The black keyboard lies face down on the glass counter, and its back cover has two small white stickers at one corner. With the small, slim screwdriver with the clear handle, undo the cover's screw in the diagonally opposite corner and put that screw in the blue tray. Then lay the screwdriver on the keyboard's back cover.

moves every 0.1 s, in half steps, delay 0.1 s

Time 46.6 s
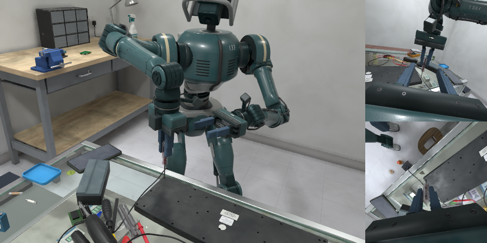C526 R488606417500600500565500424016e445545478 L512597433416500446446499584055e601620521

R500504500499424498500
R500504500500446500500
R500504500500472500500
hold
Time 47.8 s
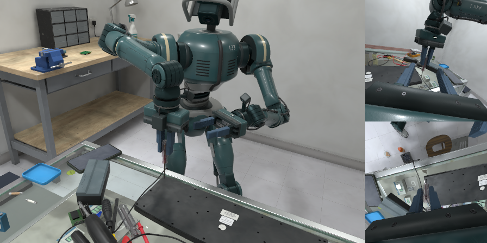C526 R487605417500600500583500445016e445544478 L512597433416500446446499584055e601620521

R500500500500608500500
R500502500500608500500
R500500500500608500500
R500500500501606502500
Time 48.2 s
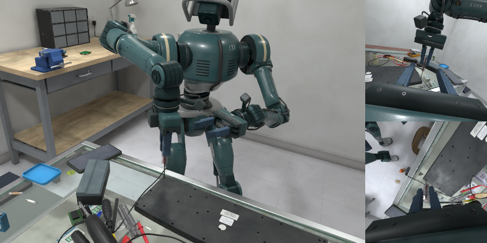C526 R487605417500600500520500402016e446542479 L512597433416500446446499584055e601620521

R500500500501606502500e507490502
R498500501500608500500
R498500501500608500500
R500500500501606502500
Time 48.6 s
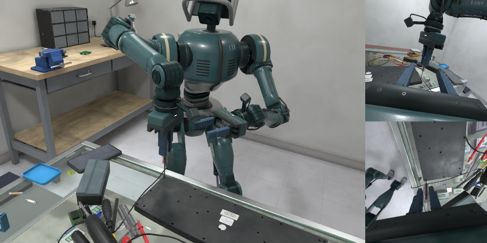C526 R487605417500600500445500417016e448539479 L512597433416500446446499584055e601620521

R502500499501606502500
R500500500501608502500e510488503
R500500500498608501500e501496502
R500500500498606501500e498500501
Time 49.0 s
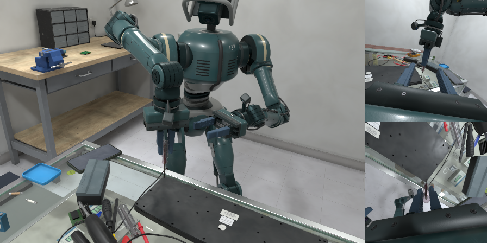C526 R487605417500600500402500480016e451536480 L512597433416500446446499584055e601620521

R500500500501606502500
R500500500503606501500e502502499
R500500500501608502500
R498500501500608500500e496504499
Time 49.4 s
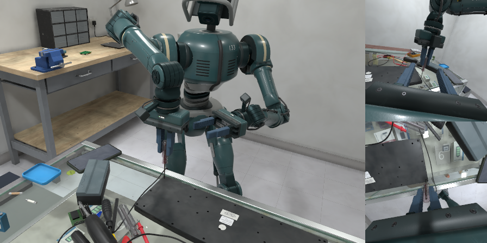C526 R488605417500600500416500554016e451536480 L512597433416500446446499584055e601620521

R502498499498606501500e497502499
R500500500501608502500e497504499
R500500500501604502500e502500499
R500502500500586500500
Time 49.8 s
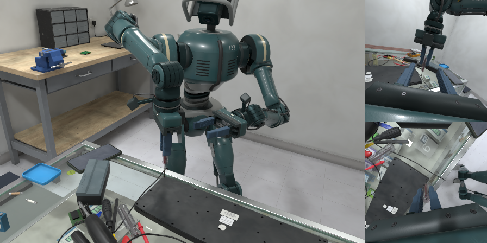C526 R488605417500600500479500598016e451536480 L512597433416500446446499584055e601620521

R500500500500562500500
R500500500500534500500
hold
hold
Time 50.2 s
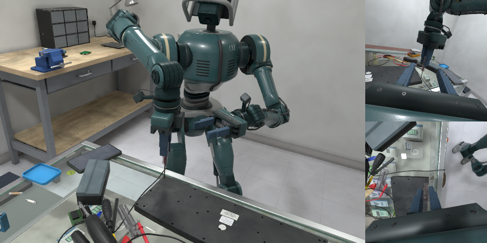C526 R487605417500600500526500596016e452535480 L512597433416500446446499584055e601620521

hold
hold
R500502500
hold
R500504500
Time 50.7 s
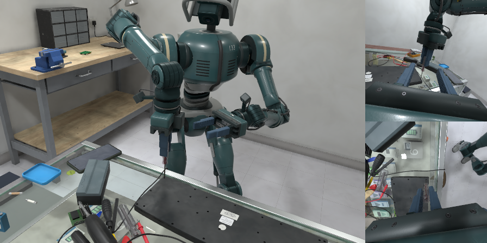C526 R487606417500600500527500596016e452535480 L512597433416500446446499584055e601620521

R500504500
R500506500
R500506500500488500500
R500504500500468500500
R500502500500442500500
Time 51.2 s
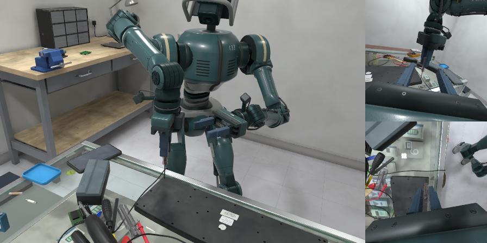C526 R488606417500600500517500599016e452535480 L512597433416500446446499584055e601620521

R500504500500420500500
R500504500501408497500
R500504500501402497500
R500504500499400498500
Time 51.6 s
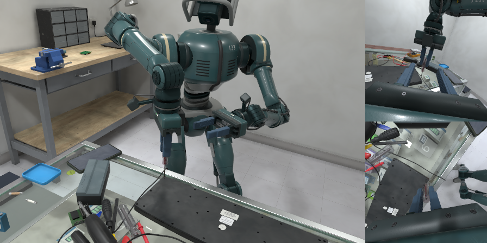C526 R488606417500600500455500589016e450537479 L512597433416500446446499584055e601620521

R501504502499402498500
R500504500499402498500
R500504500502400499500
R500504500500402500500
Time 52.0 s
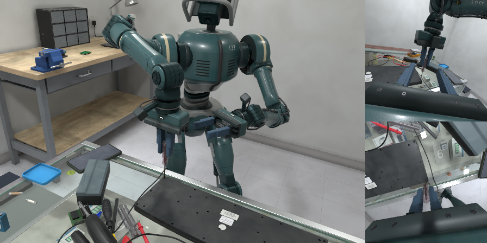C526 R488606417500600500412500547016e449539479 L512597433416500446446499584055e601620521

R498504501499402498500
R498504501501402497500
R498504501502402499500
R500504500500400500500
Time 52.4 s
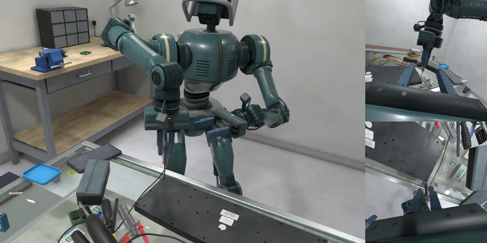C526 R487606417500600500403500477016e447541479 L512597433416500446446499584055e601620521

R500506500499400498500
R500506500499402498500
R499504498500402500500
R499504498500400500500
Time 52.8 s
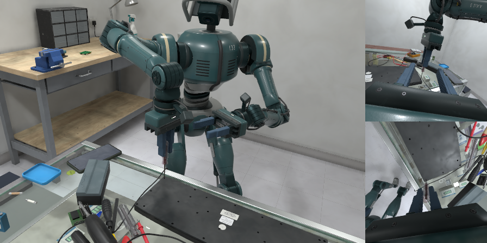C526 R487606417500600500441500419016e446542479 L512597433416500446446499584055e601620521

R499506498500402500500
R500504500499402498500
R500504500499402498500
R500504500499402498500
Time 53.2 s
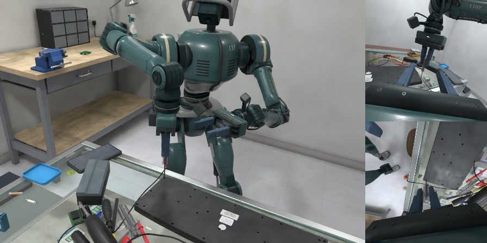C526 R488606417500600500509500400016e446544478 L512597433416500446446499584055e601620521

R500504500500402500500
R500504500500400500500
R500506500502400499500
R500506500501408497500
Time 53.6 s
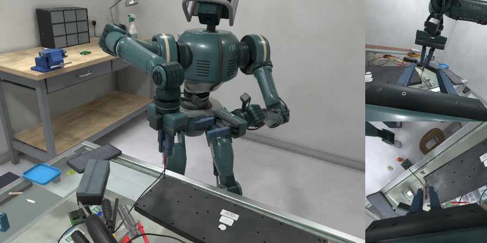C526 R488606417499600500572500431016e445545478 L512597433416500446446499584055e601620521

R500504500499426498500
R500504500500448500500
R500504500500472500500
hold
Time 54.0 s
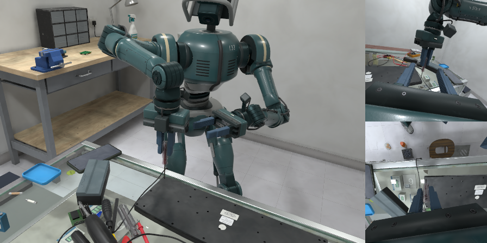C526 R488606417500600500596500471016e445546478 L512597433416500446446499584055e601620521

R500504500
hold
R500500500
R500496500
R500494500500508500500
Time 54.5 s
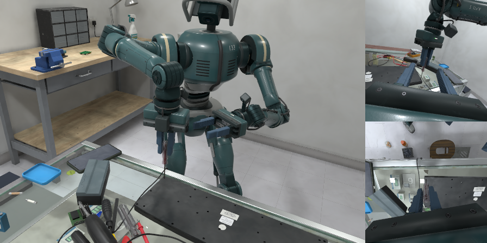C526 R487606417500600500596500473016e445546478 L512597433416500446446499584055e601620521

R500496500500528500500
R500498500500554500500
R499500498500580500500
R499500498500598500500e504492501
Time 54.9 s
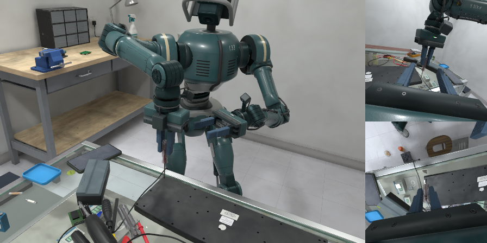C526 R487605417500600500585500447016e445544478 L512597433416500446446499584055e601620521

R500500500501606502500
R500500500500606500500
R500500500500606500500
R500500500500606500500e505492502
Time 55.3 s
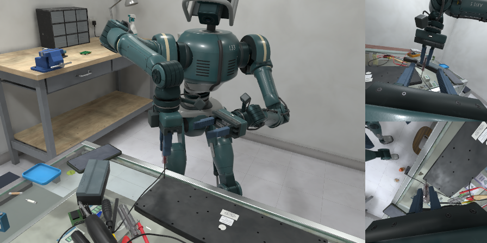C526 R487605417500600500524500403016e446542479 L512597433416500446446499584055e601620521

R500500500501608502500
R498500501501608502500
R498500501500608500500
R500500500500606500500e505488502
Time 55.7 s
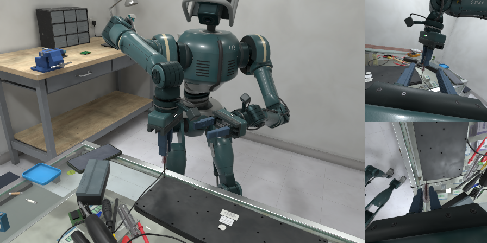C526 R487605417500600500449500414016e448540479 L512597433416500446446499584055e601620521

R500500500501608502500
R500500500501608502500
R500500500501606502500
R500500500501606502500e501498502
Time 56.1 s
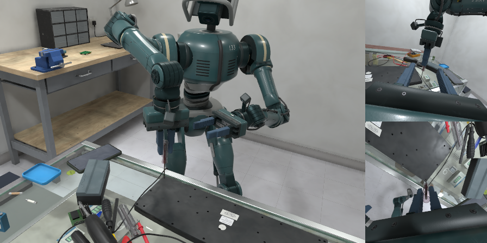C526 R487605417500600500403500476016e450536480 L512597433416500446446499584055e601620521

R500500500499606503500
R500502500498608501500e496502501
R502500499500608500500e498504501
R500500500501608502500e500502500
